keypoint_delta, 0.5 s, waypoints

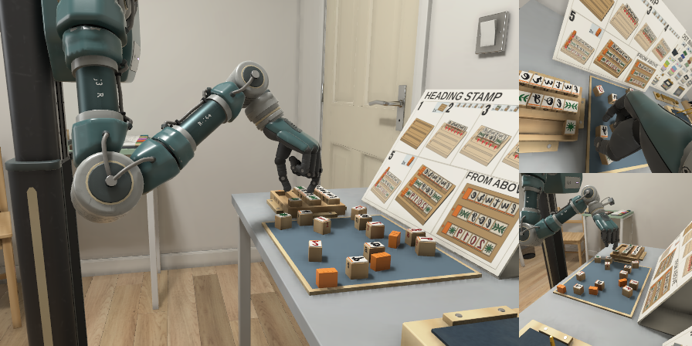R 79 186 786, 0 100 2, 98 0 -22, 18, tips 15 24 124, 15 70 126, 7 44 72, -10 41 65, -21 39 59. Base. Camera 263, 0 20 98, 100 0 0

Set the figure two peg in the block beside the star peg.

R505499413517500514484500479t500499500i500500499m500500502r500499501l500500500 B500500500
